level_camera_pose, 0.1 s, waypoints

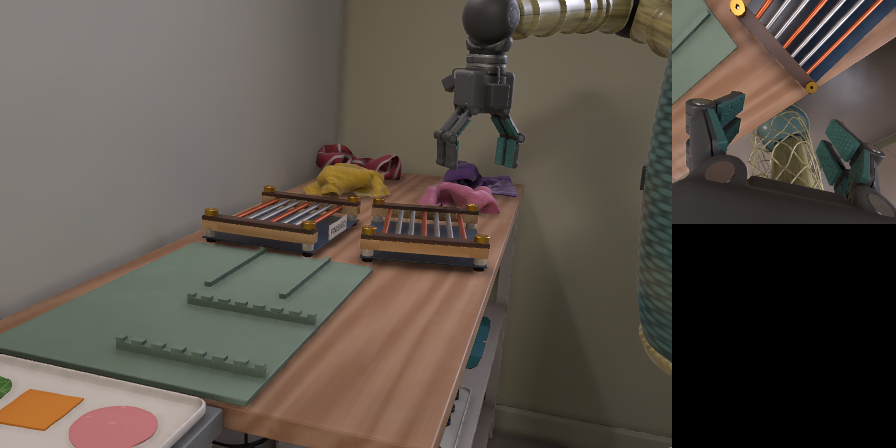R 239 164 1103, 0 100 0, 94 0 35, 99. Base. Camera 366, 1 24 97, 100 -5 0
R560541526500600500594500535099 B500500500

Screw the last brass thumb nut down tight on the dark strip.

R559540525500600499593500536099
